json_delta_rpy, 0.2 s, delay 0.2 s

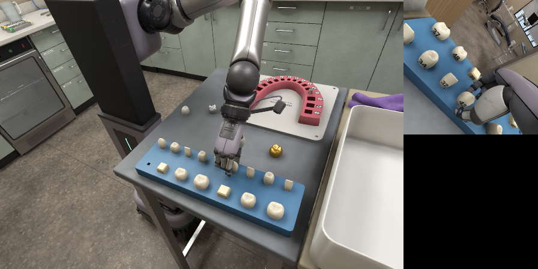R -241 -536 43, 0 0 -100, -100 -5 0, 16, tips 12 19 104, 12 59 105, 5 36 63, -8 34 55. Base. Camera -553 -708 477, 58 46 -67, 52 -84 -13

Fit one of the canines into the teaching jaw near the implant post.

{"arm": {"grip": 0.09, "thumb": {"thumb_x": 0.1, "thumb_y": 2.4, "thumb_z": 0.0}, "index": {"index_x": 0.1, "index_y": -2.7, "index_z": 0.1}}}
